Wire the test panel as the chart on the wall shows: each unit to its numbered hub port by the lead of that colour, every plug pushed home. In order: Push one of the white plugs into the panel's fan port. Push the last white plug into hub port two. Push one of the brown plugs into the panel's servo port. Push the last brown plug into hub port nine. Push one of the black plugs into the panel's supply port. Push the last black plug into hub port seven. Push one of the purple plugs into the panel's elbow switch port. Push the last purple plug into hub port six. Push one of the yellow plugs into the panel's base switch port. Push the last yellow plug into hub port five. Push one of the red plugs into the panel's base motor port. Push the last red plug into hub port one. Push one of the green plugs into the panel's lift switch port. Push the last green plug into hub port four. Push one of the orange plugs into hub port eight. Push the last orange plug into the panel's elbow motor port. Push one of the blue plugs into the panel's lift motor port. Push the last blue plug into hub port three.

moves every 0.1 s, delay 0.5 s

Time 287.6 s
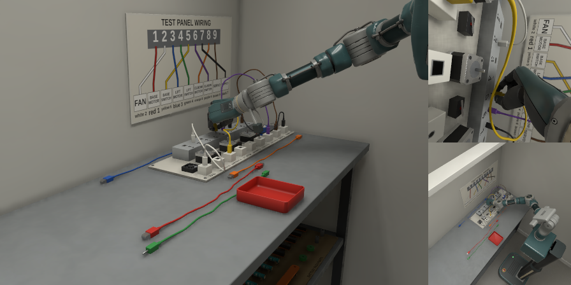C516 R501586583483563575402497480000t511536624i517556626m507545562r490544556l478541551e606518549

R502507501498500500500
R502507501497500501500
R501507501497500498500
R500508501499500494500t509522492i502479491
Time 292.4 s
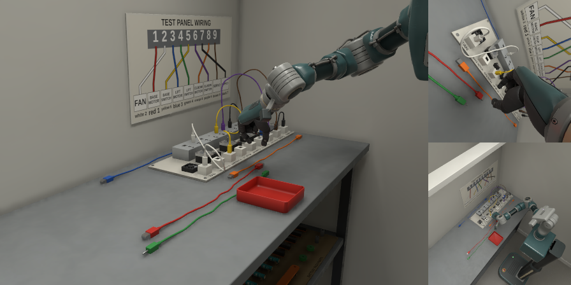C516 R529585526523590537414500552016t515525624i515569625m506543574r490540566l479539559e604527545

R501503498503500498500
R501507498507500496500
R502512497511501493500
R503516497514501491500
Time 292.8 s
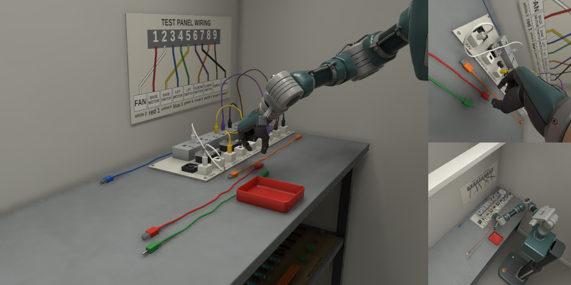C516 R529587526523590536416500554016t515525624i515569625m506543574r490540566l479539559e604528545

R502519497515501490500
R502520498514501491500
R502518498509500495500
R502514498504500498500e494504494
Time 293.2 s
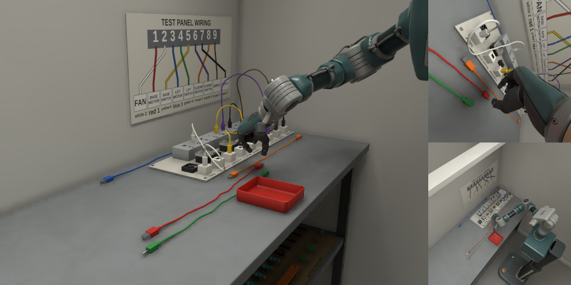C516 R530590526529585544416500555016t515525624i515569625m506543574r490540566l479539559e600530542

R501507499
hold
hold
hold
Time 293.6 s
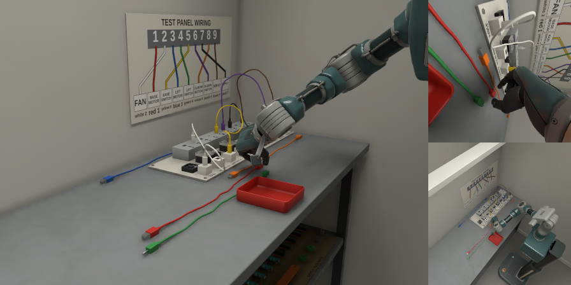C516 R531598526539571558417500556016t515525624i515569625m506543574r490540566l479539559e592535535

R500501499
hold
R501501498
hold
R501501499t501500500
Ri500499501
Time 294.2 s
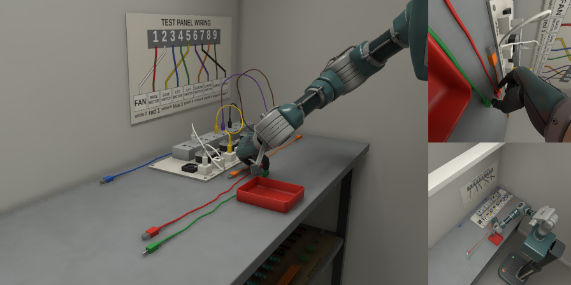C516 R531600526539571559417500556016t514525624i515569625m506543574r490540566l479539559e591536534

Rt501503500i500498500
R501500501t501505500i500495500
R501498503i501494500
Rt501505500
Rt500504500i500495500
Rt500504500i500494500
Rt500504500i500494500
Rt500501500i500498500
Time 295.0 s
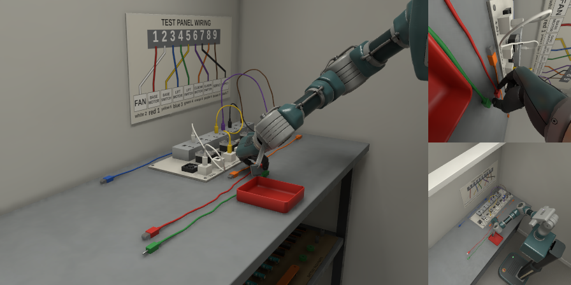C516 R531600526539571559417500556010t515529624i515566625m506543574r490540566l479539559e592535535

Rt501506498i501494498m500500499l500500499
Rt501511496i502490496m500500497r500500497l500500497
R500499499t501513495i502487495l501500497
R500495499m500500497
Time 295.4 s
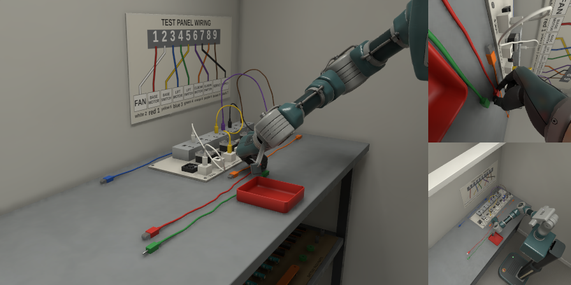C516 R531600527539571559417500556005t515532625i515561626m506543574r490540566l479539559e592535535

R500491499t501513496m500500497r500500497l501501498
R501493499i502487496m500500497l500500498
Rm500500497r500500497l500500498
R500499499m500500497r500500497l500500498
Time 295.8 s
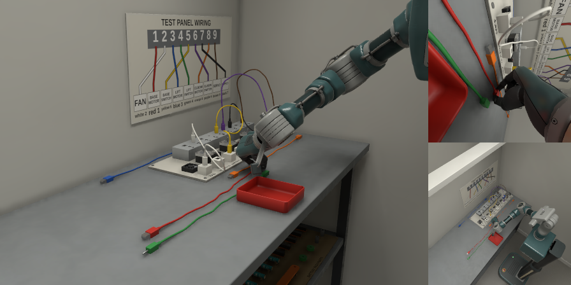C516 R531600527539571559417500556003t515534624i516560625m506544572r490540563l479539557e592535535

hold
Rm500500497r500501497l500501498
hold
R500496498499501500500m500500497l500501498
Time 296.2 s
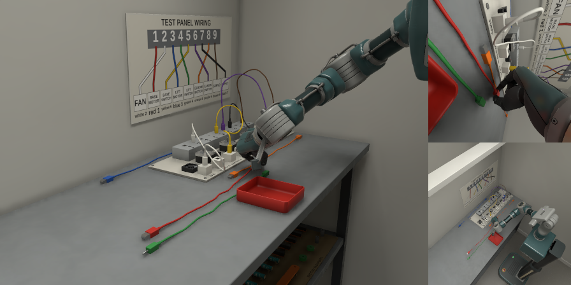C516 R531597527539571559417500556003t515534624i516559626m506544568r491540560l479540555e592534536

R499489498498502501500r499501499
R498484499496505503500
R496485499492510506500m500501498r499501499l500501499
R494487499489515510500
R493488499487519513500
R493487498487520515500e506501502
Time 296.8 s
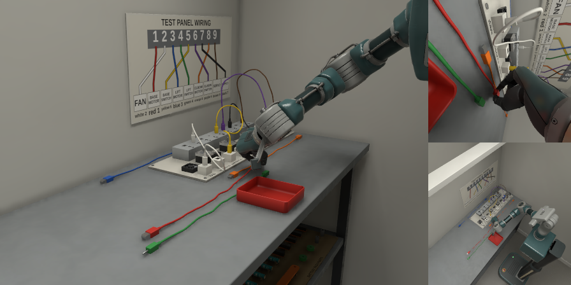C516 R531596527540572557418500557003t515534624i516559626m506544565r491541557l479541552e592534536

R493487498487520516500
R494488497488521517500
R494489497490521518500
R494489497492521519500
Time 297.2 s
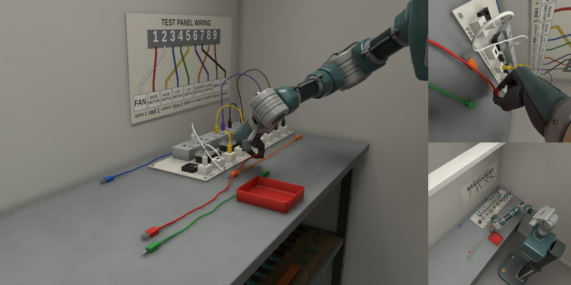C516 R529590526539583540429500570004t515534624i516559626m506545562r490542556l478542551e594534537

R495489497493521520500
R495490496495521520500
R495490495497521520500e507509496
R494490494498520521500
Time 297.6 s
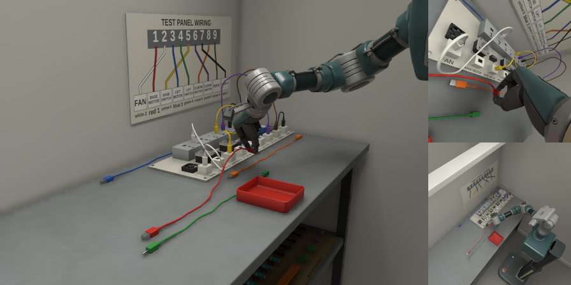C516 R525586524524596512454500589004t515534624i516559626m506545562r490542556l478542551e598536537

R494490494500520521500
R495491494502521521500
R494491493503521521500
R494491492505521521500
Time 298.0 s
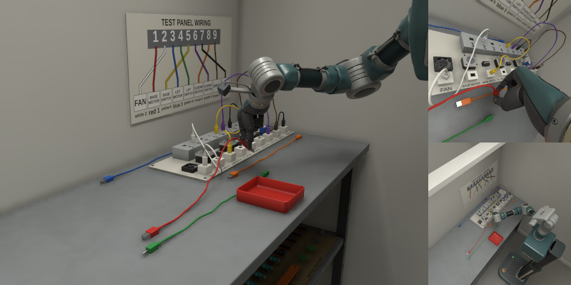C516 R522581523496600499485500599004t515534624i516559626m506545562r490542556l478542551e602541535

R493492493507521520500e491512483
R490496495508520519500e488514478
R484502498509520518500t503513496r500501500e488521468
R480513502507515514500e490522464
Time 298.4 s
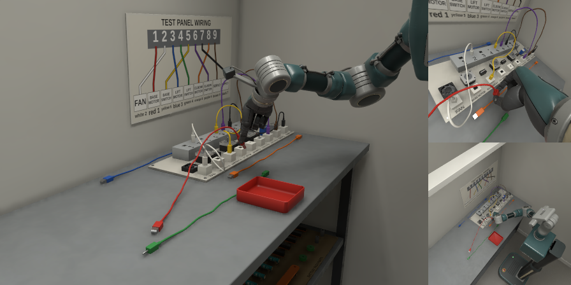C516 R518577521465594506516500599004t515534624i516559626m506545562r490542556l478542551e603547530

R478524508504507507500e495518469
R483527510e498514476
R490522507e501511481
R495513503e502507487
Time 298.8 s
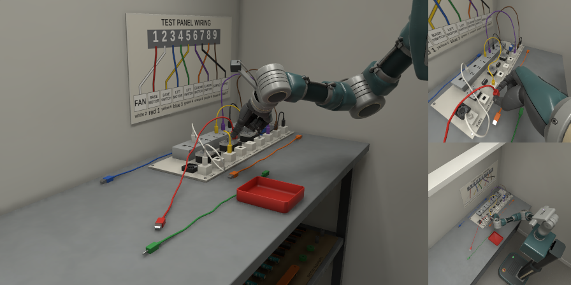C516 R513574520444578529546500589004t515534624i516559626m506545562r490542556l478542551e598554519

R499505500
hold
hold
hold
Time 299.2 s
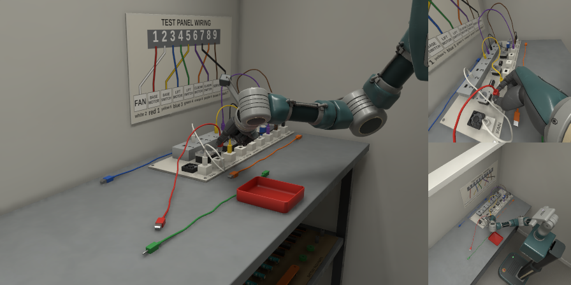C516 R505583524441571539555500583004t516534624i516559626m506545562r490543556l478542551e597561508

R500500499501500500500
R501500500502500500500
hold
R501499499
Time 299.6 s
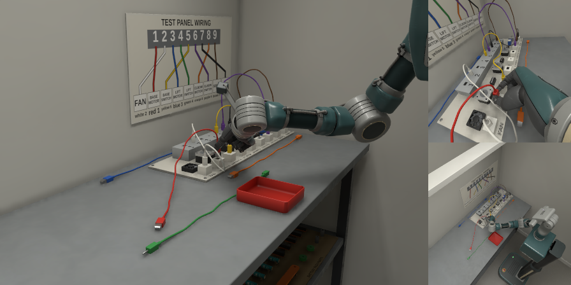C516 R504586525441571538555500584004t516534624i516559626m506545562r490543556l478542551e597561506

hold
hold
hold
R500502499
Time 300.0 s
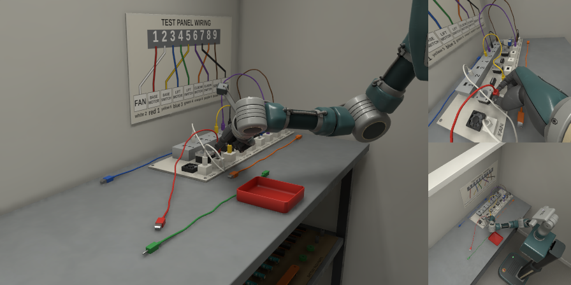C516 R504586525441570540555499584004t516534624i516559626m506545562r490543556l478542551e597561507

R501504499
R501505499
R501505499t501513496i502487495
hold
R500501498
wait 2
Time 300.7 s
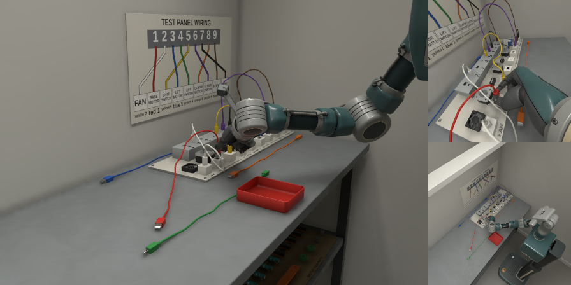C516 R504587525441570539555499584004t516534624i516559626m506545562r490543556l478542551e598562506

hold
R500502499
R500504499
R501505499
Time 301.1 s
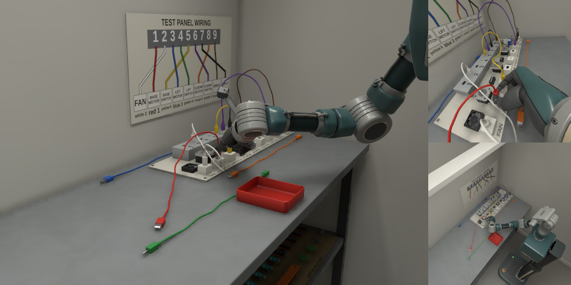C516 R504588525441570540555499584004t516534624i516559625m506545562r490543556l478542551e598562506

R501504499
hold
R500502499
hold
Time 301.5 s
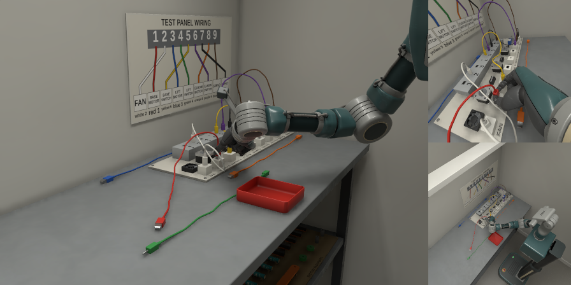C516 R504588525441570540555499584004t516534624i516559625m506545562r490543556l478542551e598562506

hold
Rt500512497
R500504499t500518494i503482493m500500501
R500507499500500499500t501520493i504480492
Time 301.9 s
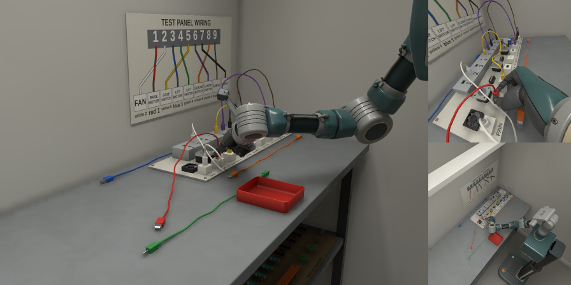C516 R504589525441570540555499584004t516533624i516559625m506545562r490543556l478542551e598562506

R501508498501499499500t501521493
R501508498501498498500
R500508499t499520493
R500508500t498519493i500479491m500500499
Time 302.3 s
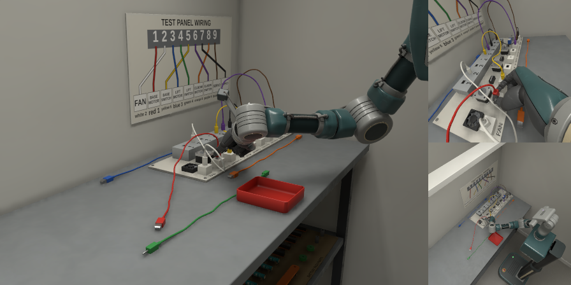C516 R504589525441570540555499584004t516533624i516559625m506545562r490543556l478542551e598562506

R500508500
hold
R500506499
R500506499
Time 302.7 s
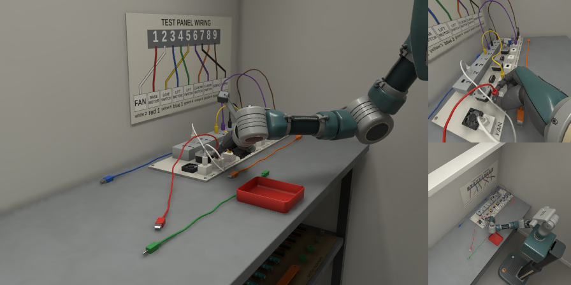C516 R504590525441570540553497585003t518534624i520559625m506545563r490543556l478542551e598562505

hold
hold
R500503499t499510497i500489496
R500499499t501500500i500499500
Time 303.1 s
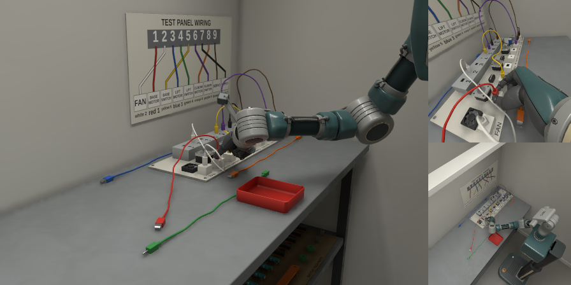C516 R504591525441570540553497585003t518534624i518559625m506545562r490543556l478542551e598562505

R500498499t500499500i500501500
R500497499t501498500i501501500
Rt500498500i500502500
Rt500498500i500502500
Rt499496500i499505500m500499504r500499502l500499503
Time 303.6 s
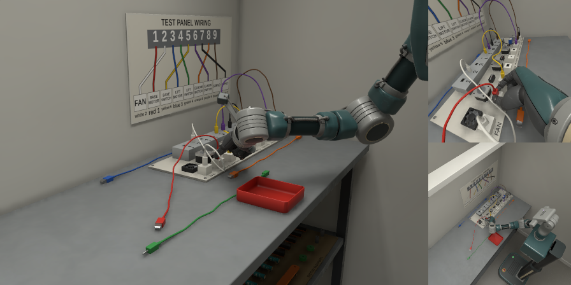C516 R504591525441571539553497585004t517534624i517560625m506545562r490543556l478542551e598562505

Rt498496500i498504500m500498507r500498506
Rm500499509r500499505l501498506
R501498498t498498500i498502500m500499507r500499503l500499504
R507492495t499498500i499502500m500500502r500500502l500500503
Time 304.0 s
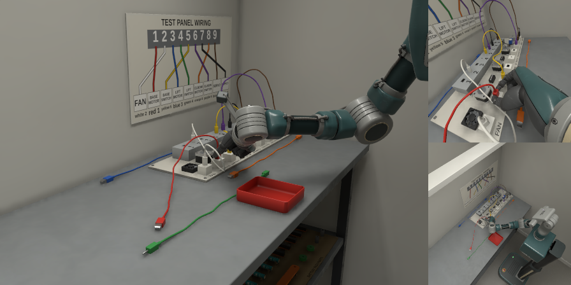C516 R504590525441571539553497585008t518531624i518562626m506545562r490543556l478542551e598562506

R513485489500499500500m500500502r500500502l500500502e510505497
R515478481499495500500m500500502r500500502e516509490
R513476473498489499500r500500502e518511486
R502484467498482497500m500501502r500500502l501500501
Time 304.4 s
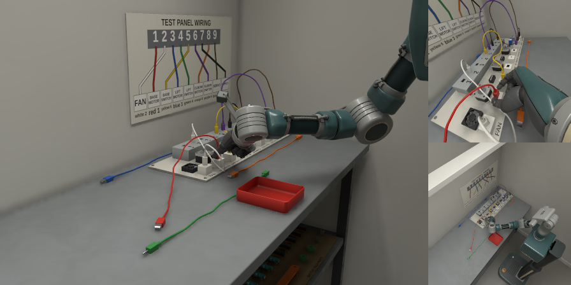C516 R504590525441571539553497585013t516527624i516567626m507543571r490541561l478540556e598562506

R489493465498476495500r500500502
R482499465498473494500
R480501465498472494500r500499501l500499501
R480502465499472494500e494493512
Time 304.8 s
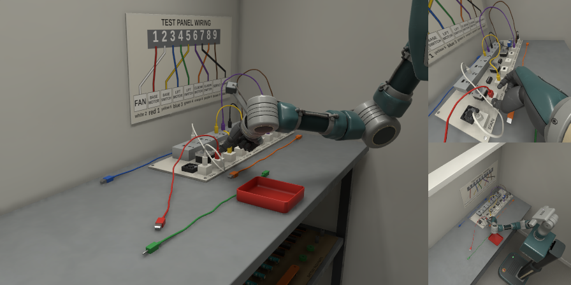C516 R510582517439572533546498589015t515526624i515568626m507543573r490541564l478540558e605566502

R480502465499472494500e490491513
R479502465500472494500e487491511
R479502465501472494500e485491509
R479501465502472494500e482490508
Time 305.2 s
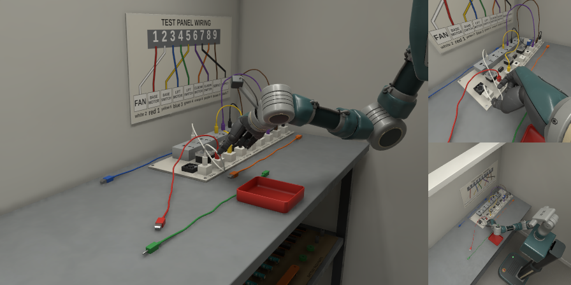C516 R503581501438578506509499600015t515526624i515568626m507544574r490541565l479540559e605565504

R478502464503472494500e479488507
R478502464503472495500e475485507
R478502464503472495500e472481509
R478502464504472496500e470480506
